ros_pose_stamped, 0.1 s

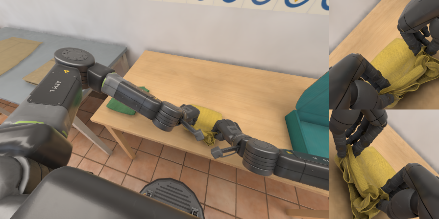R 386 -98 53, 20 13 -97, 90 37 23, 0, tips 15 40 125, 22 52 126, 3 50 125, -13 47 121, -28 49 109. L 390 11 70, 8 -10 -99, -91 41 -11, 2, tips 15 -33 125, 21 -50 125, 4 -50 125, -13 -47 122, -28 -49 109. Base. Head 18 51. Camera 86 23 567, 56 20 -80, 32 -95 -2
right_pose: {position: {x: 0.3863, y: -0.0982, z: 0.0528}, orientation: {x: 0.552, y: 0.826, z: 0.108, w: 0.047}}
right_gripper: {position: 0.0000}
right_thumb: {thumb_x: 0.0149, thumb_y: 0.0402, thumb_z: 0.1247}
right_index: {index_x: 0.0223, index_y: 0.0517, index_z: 0.1261}
right_middle: {middle_x: 0.0031, middle_y: 0.0496, middle_z: 0.1247}
right_ring: {ring_x: -0.0128, ring_y: 0.0472, ring_z: 0.1214}
right_little: {little_x: -0.0278, little_y: 0.0494, little_z: 0.1092}
left_pose: {position: {x: 0.3899, y: 0.0112, z: 0.0696}, orientation: {x: -0.541, y: 0.839, z: -0.065, w: 0.004}}
left_gripper: {position: 0.0019}
left_thumb: {thumb_x: 0.0150, thumb_y: -0.0331, thumb_z: 0.1248}
left_index: {index_x: 0.0212, index_y: -0.0497, index_z: 0.1254}
left_middle: {middle_x: 0.0037, middle_y: -0.0503, middle_z: 0.1254}
left_ring: {ring_x: -0.0127, ring_y: -0.0468, ring_z: 0.1218}
left_little: {little_x: -0.0278, little_y: -0.0493, little_z: 0.1093}
base: {forward: 0.0000, left: 0.0000, turn_left: 0.000}
head: {pan: 0.322, tilt: 0.888}

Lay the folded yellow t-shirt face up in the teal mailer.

right_pose: {position: {x: 0.3833, y: -0.0970, z: 0.0440}, orientation: {x: 0.556, y: 0.818, z: 0.129, w: 0.069}}
right_gripper: {position: 0.0003}
right_thumb: {thumb_x: 0.0190, thumb_y: 0.0719, thumb_z: 0.1086}
right_index: {index_x: 0.0192, index_y: 0.0312, index_z: 0.1163}
right_middle: {middle_x: 0.0049, middle_y: 0.0419, middle_z: 0.1214}
right_ring: {ring_x: -0.0128, ring_y: 0.0482, ring_z: 0.1214}
right_little: {little_x: -0.0277, little_y: 0.0497, little_z: 0.1092}
left_pose: {position: {x: 0.3900, y: 0.0113, z: 0.0694}, orientation: {x: -0.541, y: 0.839, z: -0.065, w: 0.004}}
left_gripper: {position: 0.0000}
left_thumb: {thumb_x: 0.0190, thumb_y: -0.0674, thumb_z: 0.1098}
left_index: {index_x: 0.0188, index_y: -0.0303, index_z: 0.1164}
left_middle: {middle_x: 0.0049, middle_y: -0.0419, middle_z: 0.1207}
left_ring: {ring_x: -0.0127, ring_y: -0.0470, ring_z: 0.1218}
left_little: {little_x: -0.0278, little_y: -0.0495, little_z: 0.1092}
